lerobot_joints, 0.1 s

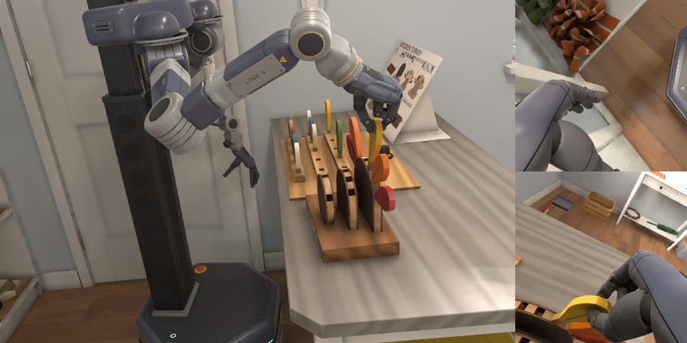R joints 67 79 -54 67 87 -82 -9, 555 -431 1026, 1 27 -96, 99 13 5, 1, tips 15 35 124, 16 57 125, 7 45 62, -11 43 56, -22 42 51. L joints -5 -44 36 94 38 -50 -44, 92 359 563, -42 0 -91, -91 0 42, 96, tips 15 12 123, 21 -106 124, 4 -106 125, -13 -107 122, -28 -104 102. Torso joints 520. Base. Camera 470 -1275 1310, -17 90 -40, 99 13 -11
{"right_j1.pos": 67.0, "right_j2.pos": 79.0, "right_j3.pos": -53.8, "right_j4.pos": 67.0, "right_j5.pos": 86.7, "right_j6.pos": -81.7, "right_j7.pos": -9.1, "right_grip.pos": 1, "right_thumb_x.pos": 15.2, "right_thumb_y.pos": 35.0, "right_thumb_z.pos": 123.9, "right_index_x.pos": 16.0, "right_index_y.pos": 56.7, "right_index_z.pos": 125.0, "right_middle_x.pos": 6.8, "right_middle_y.pos": 45.0, "right_middle_z.pos": 62.3, "right_ring_x.pos": -10.5, "right_ring_y.pos": 43.3, "right_ring_z.pos": 55.6, "right_little_x.pos": -22.1, "right_little_y.pos": 42.0, "right_little_z.pos": 50.6, "left_j1.pos": -4.9, "left_j2.pos": -44.1, "left_j3.pos": 36.0, "left_j4.pos": 94.1, "left_j5.pos": 38.1, "left_j6.pos": -50.1, "left_j7.pos": -43.7, "left_grip.pos": 100, "left_thumb_x.pos": 15.1, "left_thumb_y.pos": 12.1, "left_thumb_z.pos": 123.1, "left_index_x.pos": 21.1, "left_index_y.pos": -105.7, "left_index_z.pos": 124.2, "left_middle_x.pos": 4.0, "left_middle_y.pos": -106.2, "left_middle_z.pos": 125.3, "left_ring_x.pos": -12.5, "left_ring_y.pos": -106.9, "left_ring_z.pos": 121.5, "left_little_x.pos": -28.1, "left_little_y.pos": -104.4, "left_little_z.pos": 102.2, "t1.pos": 519.7, "forward.pos": 0.0, "left.pos": 0.0, "turn_left.pos": 0.0}

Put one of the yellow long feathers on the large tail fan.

{"right_j1.pos": 67.1, "right_j2.pos": 78.1, "right_j3.pos": -54.0, "right_j4.pos": 67.9, "right_j5.pos": 86.2, "right_j6.pos": -81.3, "right_j7.pos": -8.8, "right_grip.pos": 0, "right_thumb_x.pos": 16.1, "right_thumb_y.pos": 48.1, "right_thumb_z.pos": 119.3, "right_index_x.pos": 18.1, "right_index_y.pos": 44.1, "right_index_z.pos": 120.2, "right_middle_x.pos": 6.8, "right_middle_y.pos": 45.0, "right_middle_z.pos": 62.2, "right_ring_x.pos": -10.8, "right_ring_y.pos": 43.6, "right_ring_z.pos": 55.4, "right_little_x.pos": -21.7, "right_little_y.pos": 41.9, "right_little_z.pos": 50.6, "left_j1.pos": -4.9, "left_j2.pos": -44.1, "left_j3.pos": 36.0, "left_j4.pos": 94.1, "left_j5.pos": 38.1, "left_j6.pos": -50.1, "left_j7.pos": -43.7, "left_grip.pos": 100, "left_thumb_x.pos": 15.1, "left_thumb_y.pos": 12.1, "left_thumb_z.pos": 123.1, "left_index_x.pos": 21.1, "left_index_y.pos": -105.7, "left_index_z.pos": 124.2, "left_middle_x.pos": 4.0, "left_middle_y.pos": -106.2, "left_middle_z.pos": 125.3, "left_ring_x.pos": -12.5, "left_ring_y.pos": -106.9, "left_ring_z.pos": 121.5, "left_little_x.pos": -28.1, "left_little_y.pos": -104.4, "left_little_z.pos": 102.2, "t1.pos": 519.7, "forward.pos": 0.0, "left.pos": 0.1, "turn_left.pos": 0.0}
